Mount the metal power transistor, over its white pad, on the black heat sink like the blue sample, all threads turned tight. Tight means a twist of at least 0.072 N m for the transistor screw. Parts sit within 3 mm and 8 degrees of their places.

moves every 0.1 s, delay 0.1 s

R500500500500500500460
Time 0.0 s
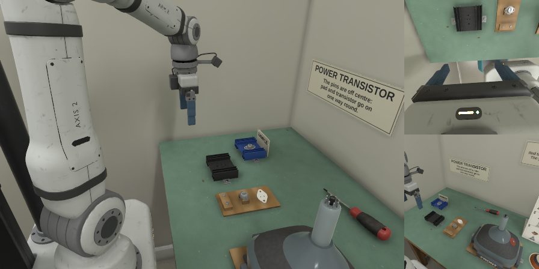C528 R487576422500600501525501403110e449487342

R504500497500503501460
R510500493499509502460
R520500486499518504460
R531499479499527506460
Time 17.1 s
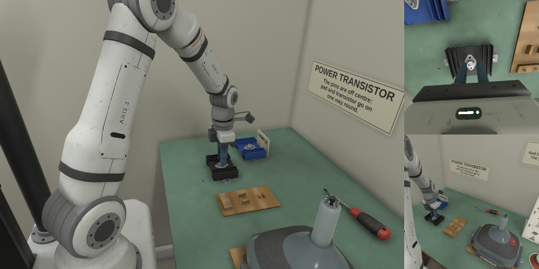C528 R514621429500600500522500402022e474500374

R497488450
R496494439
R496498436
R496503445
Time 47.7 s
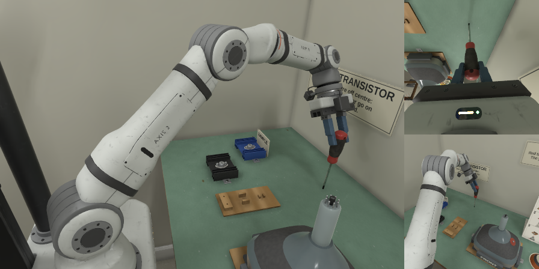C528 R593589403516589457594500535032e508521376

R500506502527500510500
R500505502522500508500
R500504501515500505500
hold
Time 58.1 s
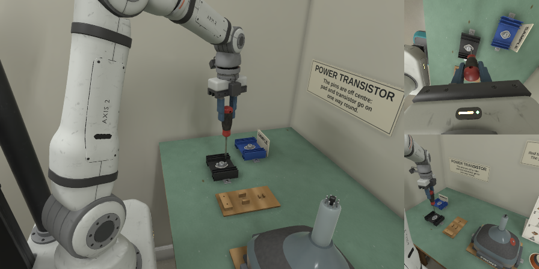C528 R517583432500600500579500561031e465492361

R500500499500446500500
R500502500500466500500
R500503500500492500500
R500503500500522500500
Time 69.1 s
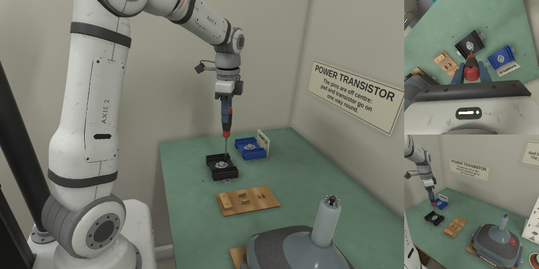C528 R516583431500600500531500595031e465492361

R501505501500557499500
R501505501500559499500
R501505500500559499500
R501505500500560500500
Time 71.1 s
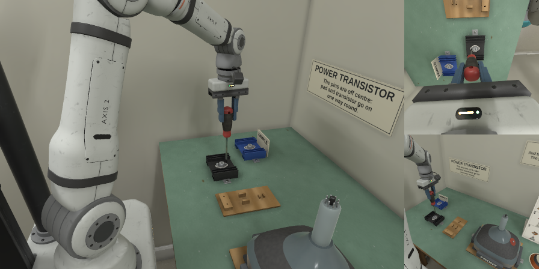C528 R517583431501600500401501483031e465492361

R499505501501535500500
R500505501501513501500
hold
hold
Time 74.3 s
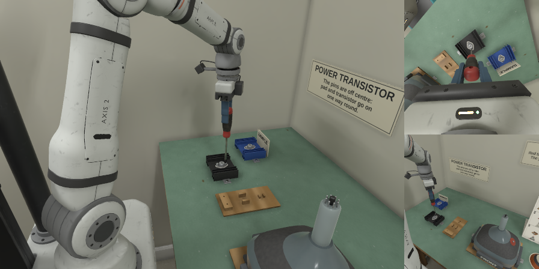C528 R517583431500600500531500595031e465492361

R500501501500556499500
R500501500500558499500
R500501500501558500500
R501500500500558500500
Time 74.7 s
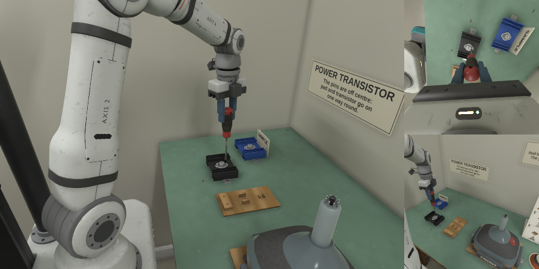C528 R517584432501600500588500548031e465492361

R500500500500558500500
R500500500500558500500
R500500499500558500500
R501500499500558501500
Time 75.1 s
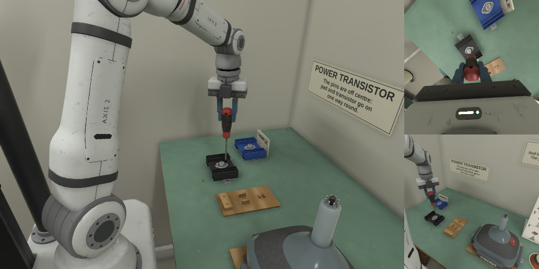C528 R517584432501600500593499464031e465492361

R501500499500558500500
R500500499500558500500
R500500499500558500500
R500500499500558500500
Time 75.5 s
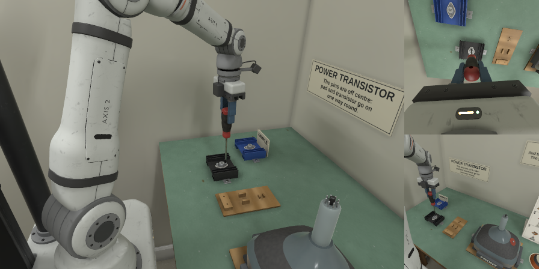C528 R517584431500600500532500405031e465492361

R500500499500558500500
R499500499500558500500
R499500499500558500500
R499500499500558500500
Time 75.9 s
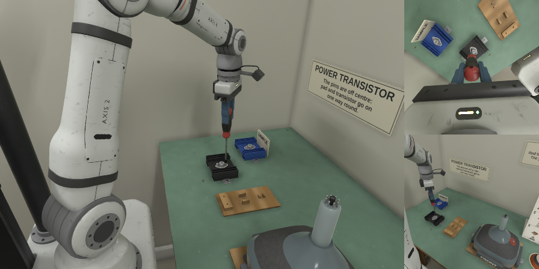C528 R518584431500600501448501414031e465492361

R499500499500558500500
R499500499500558500500
R499500500499558500500
R499500500499554500500
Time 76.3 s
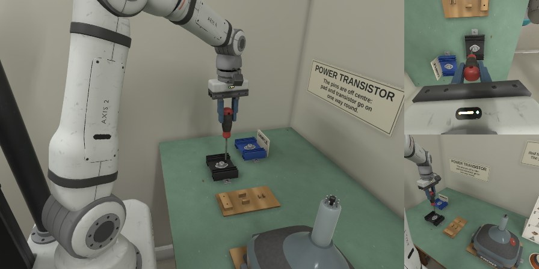C528 R517584431500600501401500484031e465492360

R499500499499534500500
R500500499500512500500
R500500499499502500500
hold
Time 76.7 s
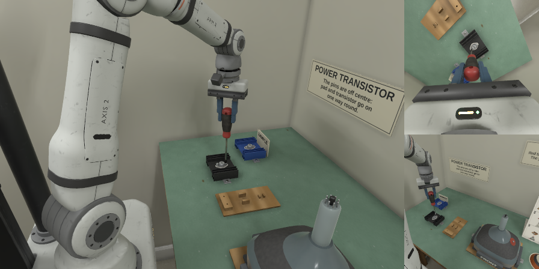C528 R517584431500600501406500535031e465492360

hold
R500498500
R500497500499497500500
R500498501499476500500
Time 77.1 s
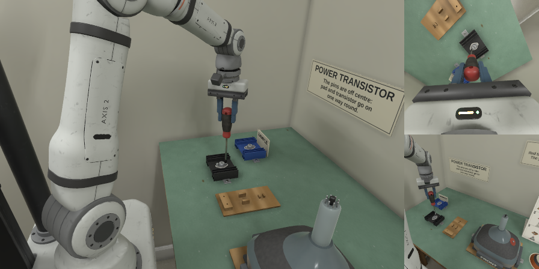C528 R517584431500600500406500535031e465492360

R501499501500454501500
R501499500500444501500
R501499500500443501500
R500499500500442500500
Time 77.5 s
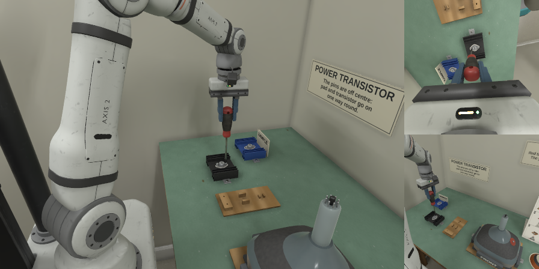C528 R517583431500600500402500480031e465492361

R500499501500442501500
R500499501500442501500
R501500501500442501500
R500500500500442500500
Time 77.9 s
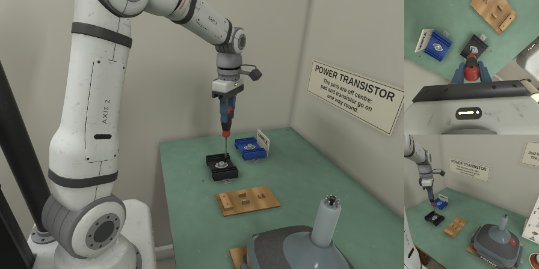C528 R517583431500600500452500412031e465492361

R500499500500442500500
R499499501500442501500
R499500501500442501500
R499500500500442501500
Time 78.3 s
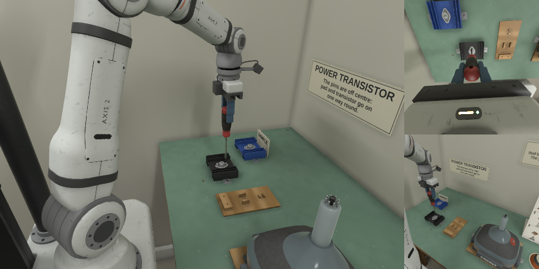C528 R517583432500600500536500407031e465492361

R499499500500442500500
R500499500500442500500
R499500500500442500500
R499500500500442500500
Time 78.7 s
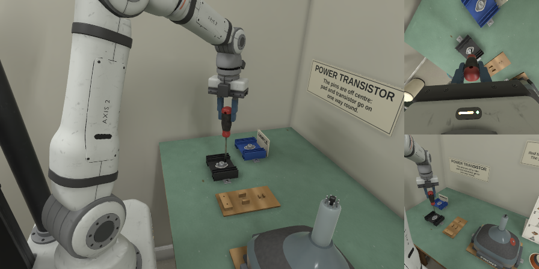C528 R517583432500600500595500468031e465492361

R499499500499442500500
R499499499499442501500
R500500499500442501500
R500500499500442500500
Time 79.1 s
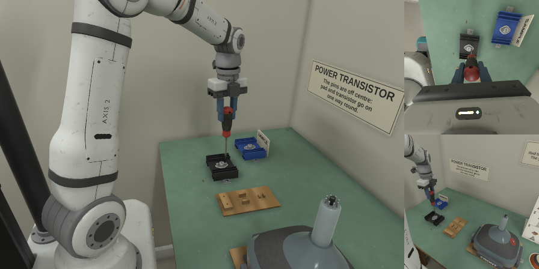C528 R517583432500600499586500551031e465492361

R500500499500446500500
R500502500500466500500
R500504500500492500500
R500503500500522500500
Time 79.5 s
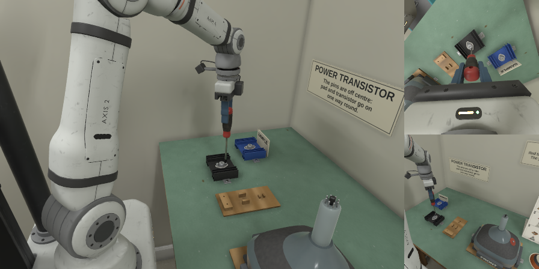C528 R517584431500600500531500595031e465492361

R500501500500546500500
R500501500500556500500
R500501501500558500500
R500501500500558500500
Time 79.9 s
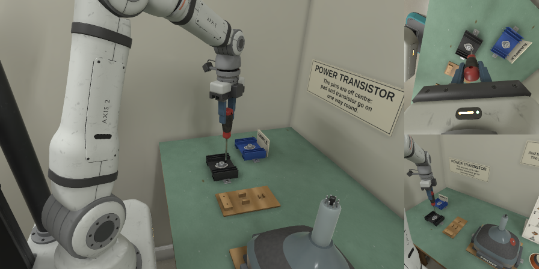C528 R517584432500600500576499565031e465492361

R500501500500558500500
R500501500500558500500
R501501500500558501500
R501501500500558501500
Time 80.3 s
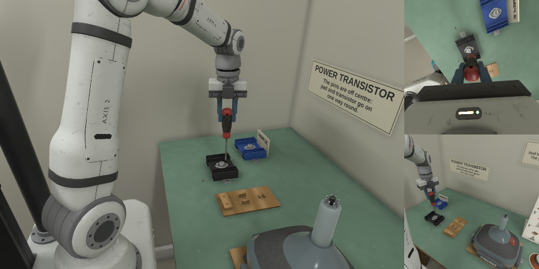C528 R517584432501600500599499484031e465492361

R500501500500558500500
R500501500500558500500
R500501499501558500500
R500501499501558500500
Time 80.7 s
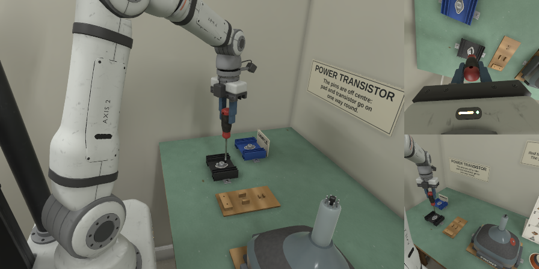C528 R517584432500600500552499415031e465493361

R500501499501558500500
R500501500500558500500
R500501500500558500500
R499501500500558500500
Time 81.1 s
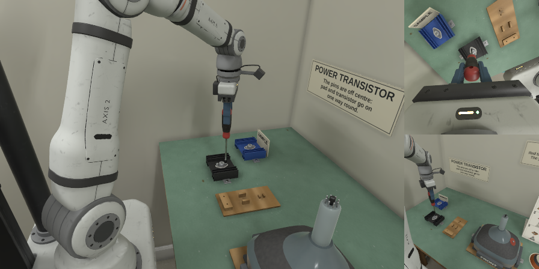C528 R518584431500600500468500405031e465493361

R499501499501558499500
R499501499501558499500
R500501500500558500500
R500501500500558500500
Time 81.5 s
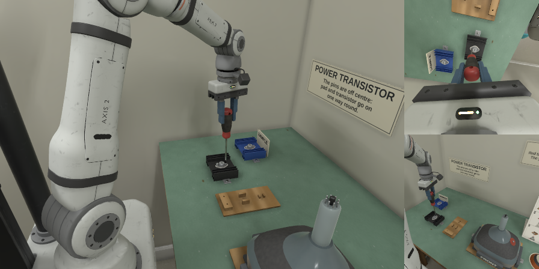C528 R517584431501600500407501463031e465492361

R499501500500554500500
R499501499500534499500
R500501500500513500500
hold
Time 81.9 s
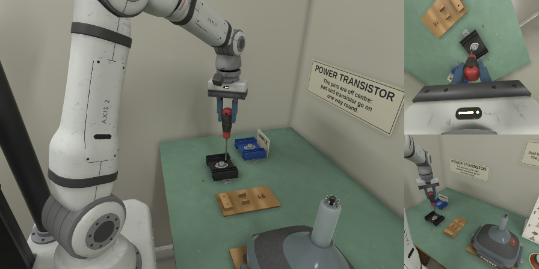C528 R517584431500600500406500534031e465492361

hold
R500499500
R500497500500496500500
R500496500500477500500
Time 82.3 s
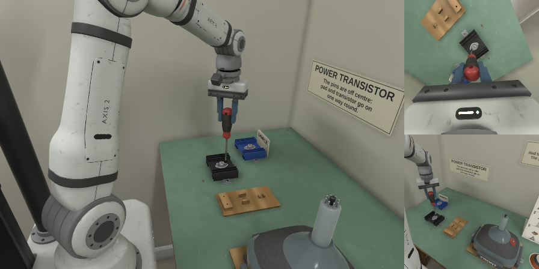C528 R517584431500600500407500536031e465492361

R500498500500455500500
R500499500500444500500
R501500500500442501500
R501499500500442501500
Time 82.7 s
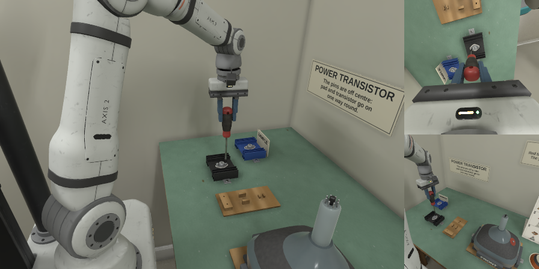C528 R517584431500600500402501481031e465492360

R501500501500442501500
R500499501500442500500
R500500501500442500500
R499499501500442500500
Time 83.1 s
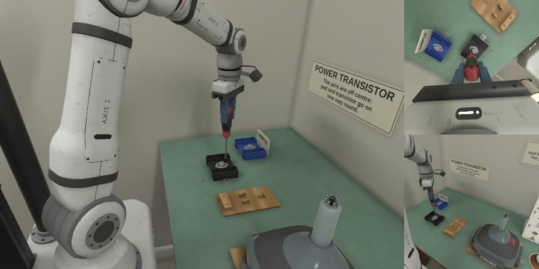C528 R518584431500600501451500413031e465492361

R500500501499442500500
R500499500499441500500
R499500500500441501500
R499499500500442501500
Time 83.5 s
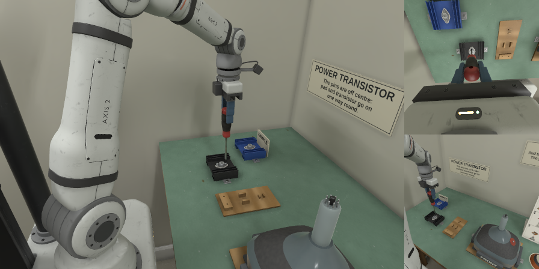C528 R517584432500600500536500407031e465493361

R499500500500442501500
R499500500500442500500
R499500500500442500500
R499499500499442500500
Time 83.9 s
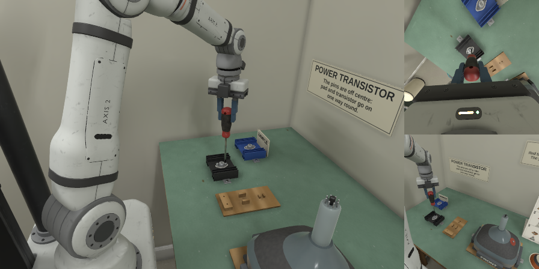C528 R517584432500600500595500467031e465492361

R500499500499442500500
R500499499500442501500
R499499499500442501500
R499500499500442500500
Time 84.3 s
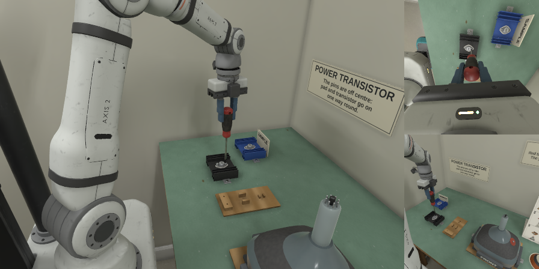C528 R517583432500600500586500551031e465493361

R500500499500446500500
R500502499500466500500
R500505500500487500500
hold
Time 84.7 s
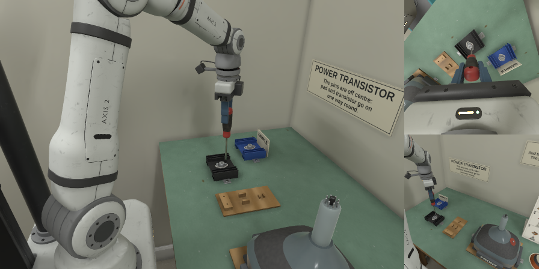C528 R517584431500600500531500595031e465492361

hold
R500502500500523501500
R500502500500545500500
R500502501500553500500
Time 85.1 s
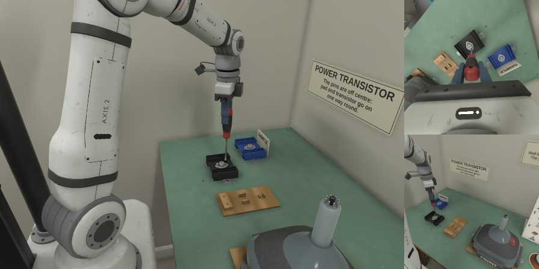C528 R517584431500600500540500592031e465492361

R500502501500554500500
R500502501500554500500
R500502500500554500500
R501502500500554501500
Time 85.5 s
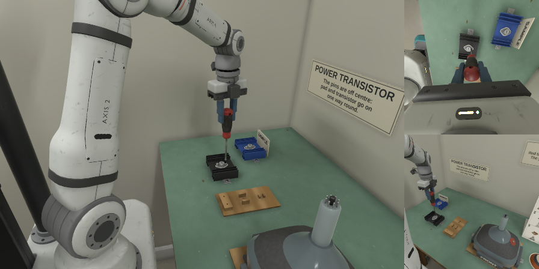C528 R517584432501600500593499536031e465493361

R501502500500555501500
R500502500500555500500
R500502500500554500500
R500502500500554500500
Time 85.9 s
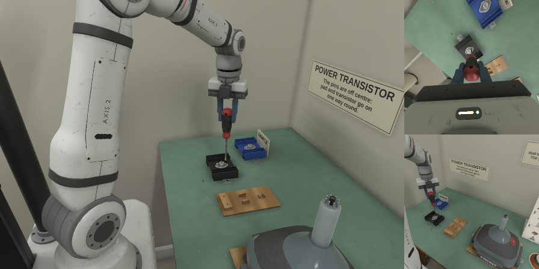C528 R517584432500600500591500458031e465493361

R500502500500554500500
R500502499501554500500
R500502499501554500500
R500502499501555500500
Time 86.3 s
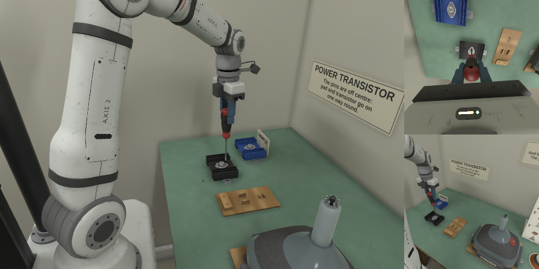C528 R517584432501600500534500406031e465493361

R500502500500555500500
R500502500500554500500
R500500500500480500500
hold
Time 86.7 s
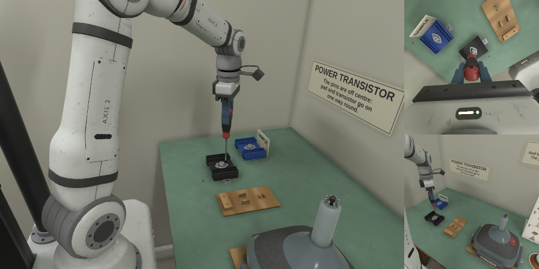C528 R517584431501600500457500410031e465493361

hold
hold
R500500500500500500500
R500500500500503500500
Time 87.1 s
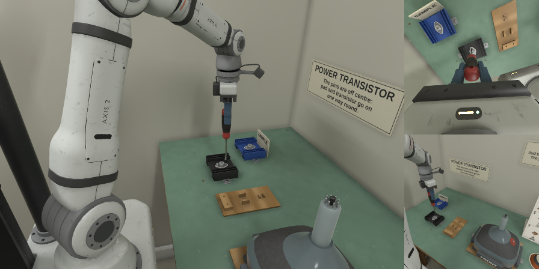C528 R517584431501600500493500400031e465492361

R501501501500510500500
R501502501500514501500
R501502501500516500500
R500502500500516500500
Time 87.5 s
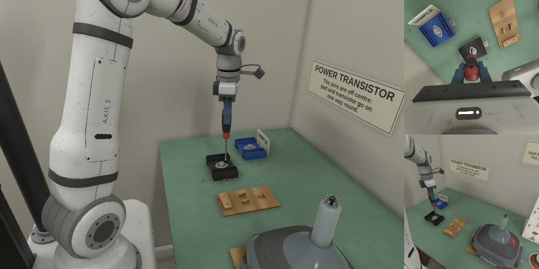C528 R518584431500600500481500402031e466493362

R500502500500516500500
R500502500501512500500
hold
hold
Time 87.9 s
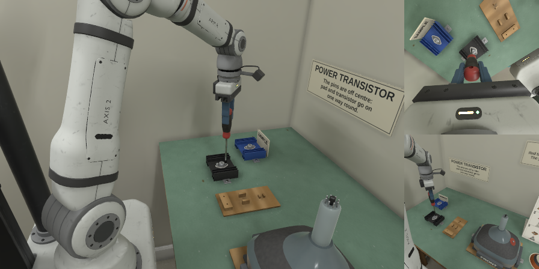C528 R518584431500600500460500408031e466493362

R500502500500501500500
hold
hold
R500502500500521500500
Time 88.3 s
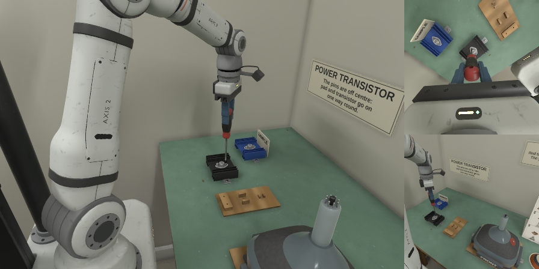C528 R518584431500600500459500409031e466493362

R500502500500542500500
R500502500500549499500
R499502500500550499500
R499502500501551499500
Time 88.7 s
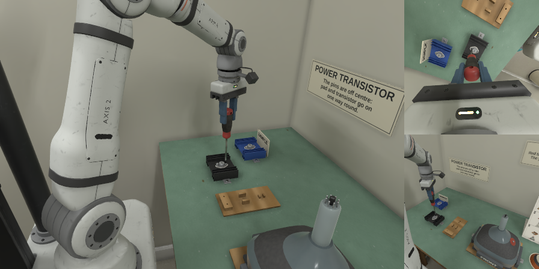C528 R518584431500600499421499438031e466493362

R499501500501551499500
R500501500501551500500
R500501500500547500500
R500501500500530500500
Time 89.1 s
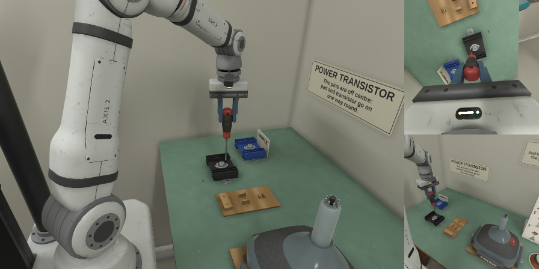C528 R517584431500600500400500509031e465493361

hold
hold
hold
R499499500
R499497500500496500500
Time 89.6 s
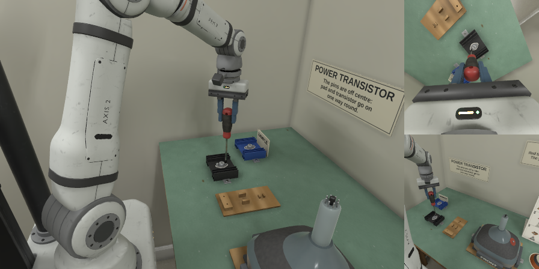C528 R517584431500600500406500535031e465493361

R500497500500476500500
R500498500500454501500
R501499500500444501500
R501500500500443501500
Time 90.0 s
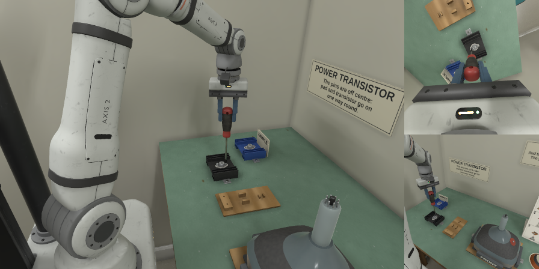C528 R517584431500600500400500500031e465493361

R500500501500442500500
R500500501500442500500
R500499500500442501500
R501499500500442501500
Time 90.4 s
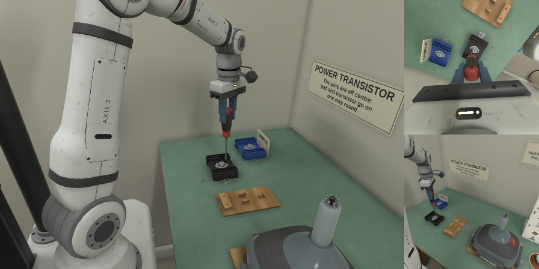C528 R517584432500600500435500424031e465493361

R500500501500442501500
R499500501500442500500
R500500501500442500500
R500499500500442501500
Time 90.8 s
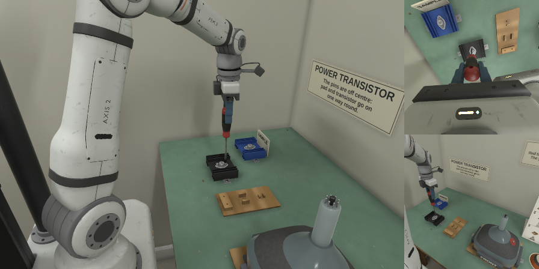C528 R517584432500600500516500401031e465493361

R500499500500443501500
R499500500500443500500
R499500500500442500500
R499499500499442500500
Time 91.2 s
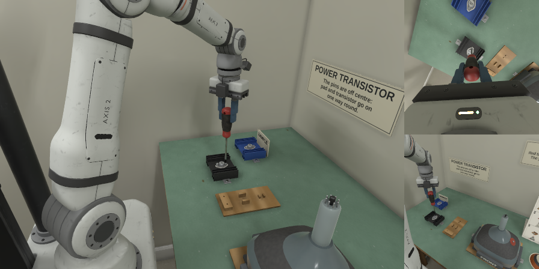C528 R517584432500600500586500448031e465493361

R499499500500442500500
R499500500500442501500
R499500499500442501500
R500500500500442500500
